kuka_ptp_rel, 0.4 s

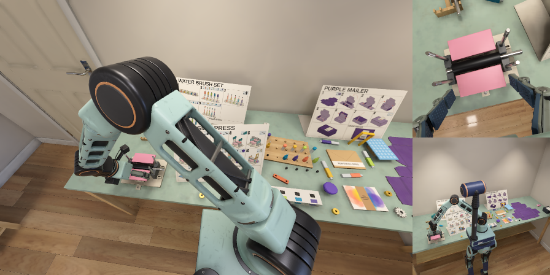R joints -60 49 20 97 -49 42 113, 243 501 88, 27 0 -96, -1 -100 0, 120. Torso joints 428. Base. Head 6 53. Camera -6 143 756, 60 6 -80, 11 -99 0

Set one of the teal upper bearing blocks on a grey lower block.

PTP_REL {A1 5.87, A2 -11.17, A3 6.81, A4 0.59, A5 7.53, A6 9.56, A7 -7.93}
SET_torso({t1 -1.5})
